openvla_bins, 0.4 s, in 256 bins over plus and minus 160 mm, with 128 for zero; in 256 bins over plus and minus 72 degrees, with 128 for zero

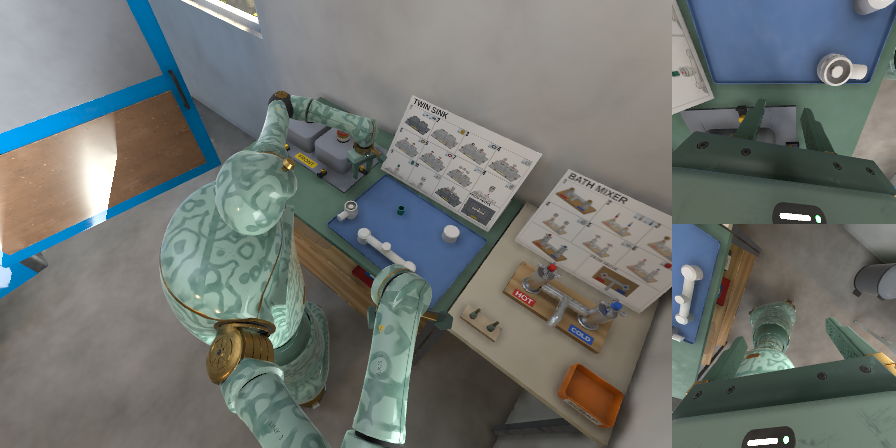R 107 226 673, 3 56 83, 1 83 -56, 110. L 100 -199 1236, 2 56 83, -84 46 -28, 50. Base. Camera 1067, -3 -56 -83

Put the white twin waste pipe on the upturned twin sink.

128 128 128 128 128 128 255 150 203 92 128 123 121 107 128 128 128
